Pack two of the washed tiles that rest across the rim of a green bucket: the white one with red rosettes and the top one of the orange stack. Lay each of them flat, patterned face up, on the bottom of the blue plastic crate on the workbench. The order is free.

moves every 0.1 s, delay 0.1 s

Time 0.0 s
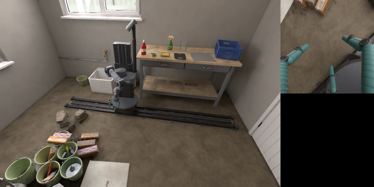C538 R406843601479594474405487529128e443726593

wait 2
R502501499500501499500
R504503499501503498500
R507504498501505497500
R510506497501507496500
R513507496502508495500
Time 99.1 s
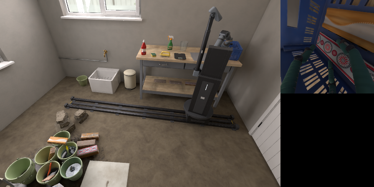C538 R825693786520571568574535442088e767614705

hold
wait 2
R500500500
R500502500
R500504500
R500504499
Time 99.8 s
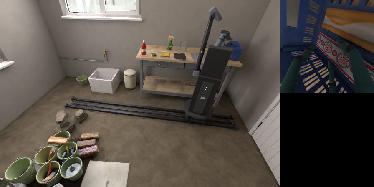C538 R825693786520571568574535442088e768615705

R499504499
R499504500
R500504500
R500500500
hold
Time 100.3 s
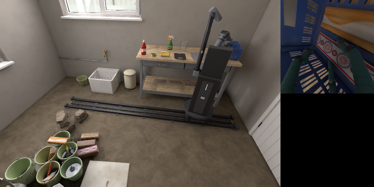C538 R825695785520570568574535442088e768615706

hold
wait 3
R500500500500500500510
hold
hold
hold
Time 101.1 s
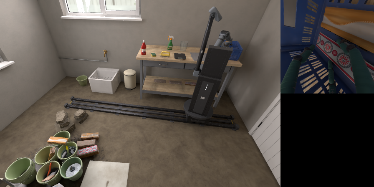C538 R825695786520571568574535442093e768615705

hold
hold
R500499500
R500492500
R500482500
R500470499
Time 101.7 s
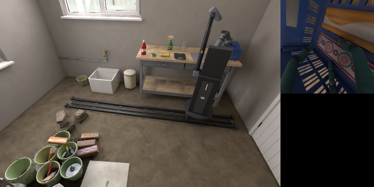C538 R825692786520571568574535442098e768615705

R501461499
R501455498
R500451498
R499450497
R498450494
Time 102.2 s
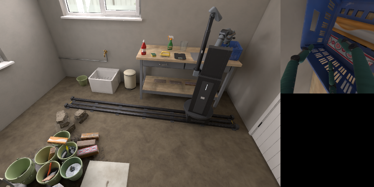C538 R825668784520571568574535442098e764610700

R497452489500501501500
R494455483
R490461474
R487469466
R485477463
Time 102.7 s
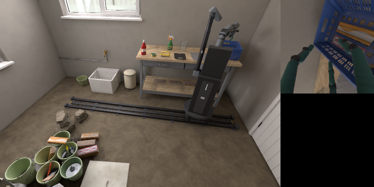C538 R821644774520571568573535441098e760607693

R486484463
R488490470
R491494478
R495498489
hold
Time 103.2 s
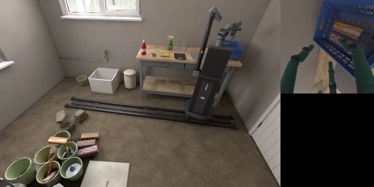C538 R815637758520571568573535442098e751605683

R500501500
hold
hold
hold
hold
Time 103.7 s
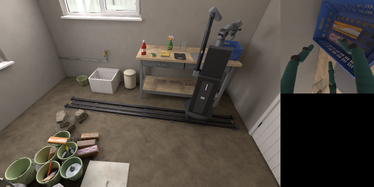C538 R815637757520571568573535442098e751605682

hold
hold
hold
hold
hold
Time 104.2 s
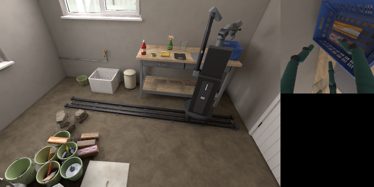C538 R815637758519571568573535442098e751605682

done
